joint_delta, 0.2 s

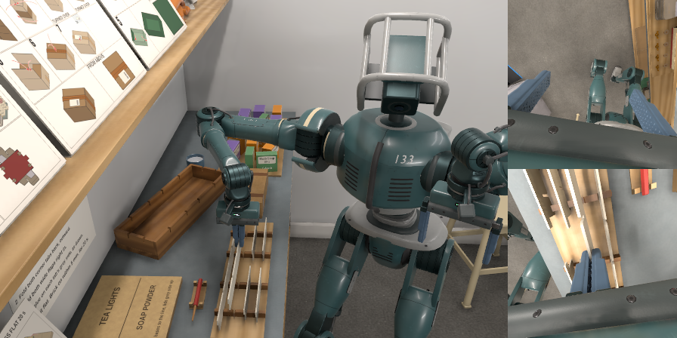R joints 100 78 -103 133 -91 86 26, 324 -294 114, 1 -1 -100, 49 -87 1, 2. L joints -14 134 41 115 136 -88 45, 340 241 342, 0 0 -100, 0 -100 0, 110. Torso joints 337. Base. Camera 1158 356 943, -71 -50 -49, -57 82 -3

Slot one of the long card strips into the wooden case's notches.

R537564542500554566457498 L500501501500501500501500 B500500500
